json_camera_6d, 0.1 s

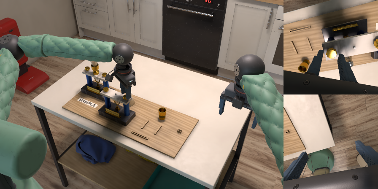R 336 80 1037, 3 77 64, 80 36 -48, 110. L -71 -4 1327, 3 77 64, -53 -53 66, 34. Camera 1013, -3 -77 -64
{"right": {"position": [0.336, 0.080, 1.037], "rotation": [0.599, -0.528, 0.602, 0.800, 0.364, -0.477], "gripper": 0.110}, "left": {"position": [-0.071, -0.004, 1.327], "rotation": [-0.847, 0.359, -0.392, -0.530, -0.533, 0.659], "gripper": 0.034}}

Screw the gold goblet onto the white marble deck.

{"right": {"position": [0.336, 0.081, 1.036], "rotation": [0.599, -0.528, 0.602, 0.800, 0.364, -0.477], "gripper": 0.110}, "left": {"position": [-0.048, -0.015, 1.317], "rotation": [-0.712, 0.465, -0.526, -0.702, -0.442, 0.559], "gripper": 0.058}}
